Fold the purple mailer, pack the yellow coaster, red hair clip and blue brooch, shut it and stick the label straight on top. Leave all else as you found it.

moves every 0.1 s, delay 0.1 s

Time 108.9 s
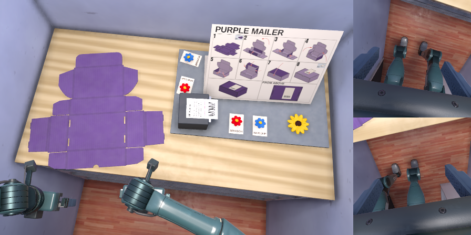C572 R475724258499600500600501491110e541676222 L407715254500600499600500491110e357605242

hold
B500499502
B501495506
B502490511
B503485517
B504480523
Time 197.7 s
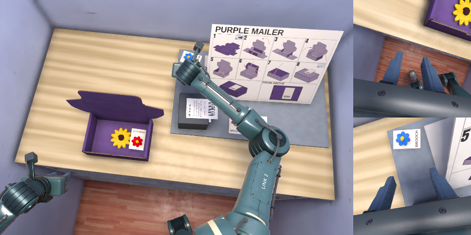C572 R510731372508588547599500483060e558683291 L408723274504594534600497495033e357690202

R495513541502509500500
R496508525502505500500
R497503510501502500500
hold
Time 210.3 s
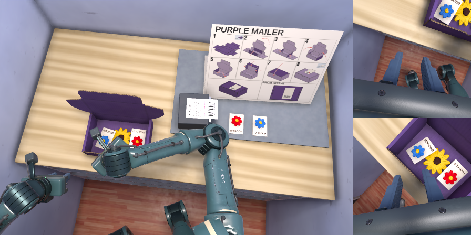C572 R440724294464588531565500576036e525707299 L408723274504594534600497496033e356706212

hold
B500500499
R500500500500501500497 B498499491
B495497476
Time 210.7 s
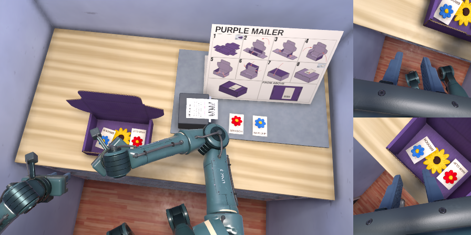C572 R441724294465588531566500575036e525707299 L409723275504594534600497496033e356706212

B492495460
B490493446
B488493436
B486492428
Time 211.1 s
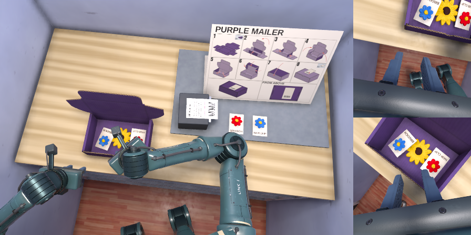C572 R461724296470588536577500564033e545707289 L426723282509594533598497481033e365706228

B485492427
B486492430
B487493435
B489493444
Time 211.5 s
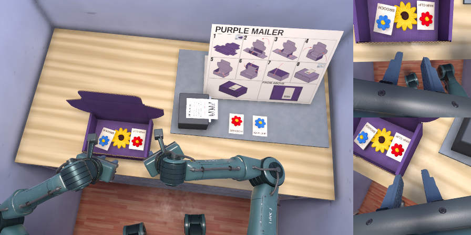C572 R488724293478588542588500547033e569707269 L451723286516594530592497461033e380706246

B491495456
B494497471
hold
hold
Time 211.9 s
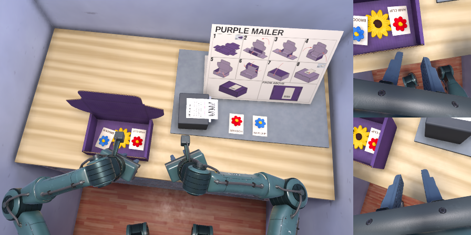C572 R500724290482588543592500539033e578707259 L463723287518594529588497453033e388706253

hold
hold
hold
R500493504501487502500 L484488506505513498500e477487484
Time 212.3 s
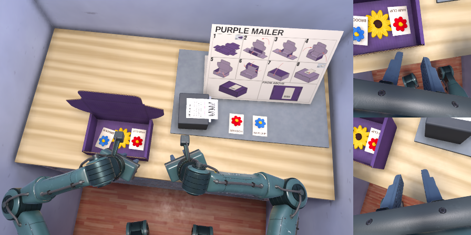C572 R499724290482588543592500539033e578707259 L462723287518594529588497453033e388706253

R500487509503473504500 L467476513510526497500e459480468
R501484511504467505500 L459468516512531496500
R501484511504467505500 L460469515512531496500
R501484512504467505500 L460470516512532496500
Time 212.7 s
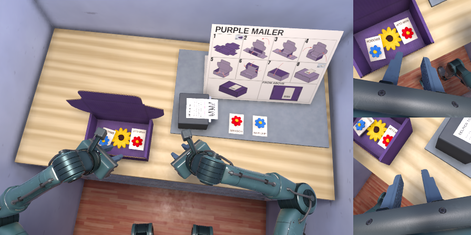C572 R499719294462585536572503569033e584706256 L450713292533589532567501426033e375701243

R499485512504467504500 L460471516512532496500
R498486513504467504500 L461470516512532496500
R498487516504468504500 L461470516513533496500
R496487521503475504500 L464472518513533496500
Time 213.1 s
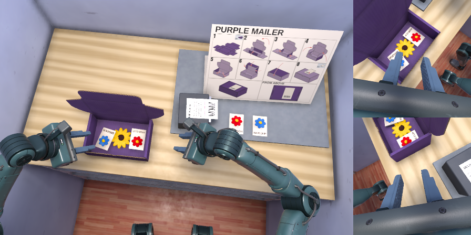C572 R499713299444581516532503595033e586706255 L433700299553580527528513405033e368698233

R494487527502483502500 L470476521512530497500
R491489535501491501500 L479480528509523498500
R488490542 L489484533506514499500
R486492547 L499488539503507500500
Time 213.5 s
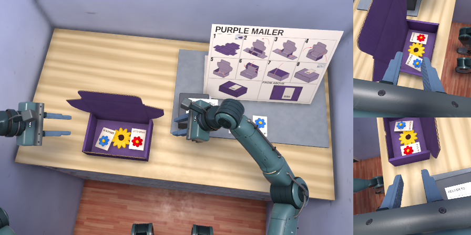C572 R495708314438579504510502599033e574700262 L421690311566573516491528404033e374695243

R486493545 L507492544
R492496528 L512495547
L513496545
R501500502 L510497529
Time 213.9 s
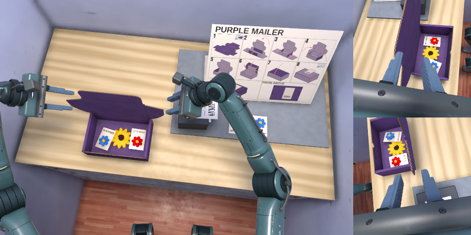C572 R491706326438579504510502599033e563694266 L424687327567573514489529405033e385689254

L504499512
L500501503
hold
R499502500 L502502500
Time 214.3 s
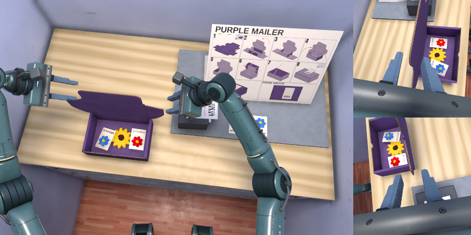C572 R491706326439579505510502599033e563694266 L426687332566573515489529405033e391684259

R494509501 L507508501
R487517501 L513515502
R484522501 L517519503
R484522501 L518519502
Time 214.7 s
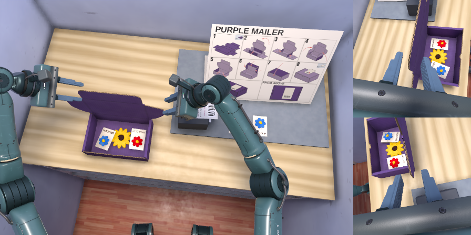C572 R488710326439579505511502599033e562695266 L429691332566574515489529405033e391687259

R484522501500501500500 L518519502
R486520502500501500467 L516518501500500500467e500511500
R491514501 L510512500e497506497
L503505498
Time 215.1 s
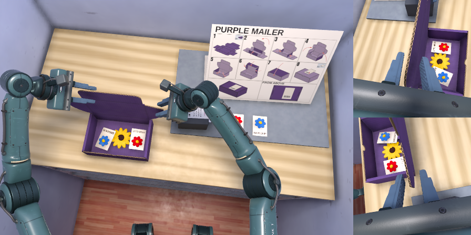C572 R482719327439579505511502599018e557700266 L437699333566574515490529405020e391693258

L500501497
L500501497502500499500
R500500499501500500500 L499502495515500498500
R499500497502499500500 L499503492529500496500
